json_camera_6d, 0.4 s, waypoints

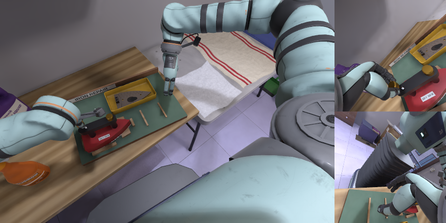R 11 -88 567, -3 51 86, -17 84 -51, 44, tips 12 11 105, 18 68 105, 4 68 105. L -272 32 497, -4 51 86, 62 68 -39, 15, tips 13 -23 105, 18 -49 106, 3 -51 105. Base. Camera 620, 3 -51 -86
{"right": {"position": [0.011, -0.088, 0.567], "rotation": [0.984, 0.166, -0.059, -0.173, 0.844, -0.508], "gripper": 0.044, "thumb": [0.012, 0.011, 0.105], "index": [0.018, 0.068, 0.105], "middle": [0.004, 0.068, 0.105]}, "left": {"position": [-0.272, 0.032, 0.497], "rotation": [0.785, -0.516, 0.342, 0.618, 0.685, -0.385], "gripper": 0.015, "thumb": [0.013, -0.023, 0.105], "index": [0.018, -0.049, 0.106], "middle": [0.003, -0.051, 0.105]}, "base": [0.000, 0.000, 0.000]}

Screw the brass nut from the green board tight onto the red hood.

{"right": {"position": [0.011, -0.088, 0.567], "rotation": [0.984, 0.166, -0.058, -0.172, 0.844, -0.508], "gripper": 0.045, "thumb": [0.012, 0.011, 0.105], "index": [0.018, 0.069, 0.106], "middle": [0.004, 0.068, 0.105]}, "left": {"position": [-0.271, 0.037, 0.511], "rotation": [0.785, -0.516, 0.343, 0.619, 0.685, -0.385], "gripper": 0.001, "thumb": [0.015, -0.040, 0.100], "index": [0.017, -0.038, 0.102], "middle": [0.004, -0.045, 0.102]}, "base": [0.000, 0.000, 0.000]}
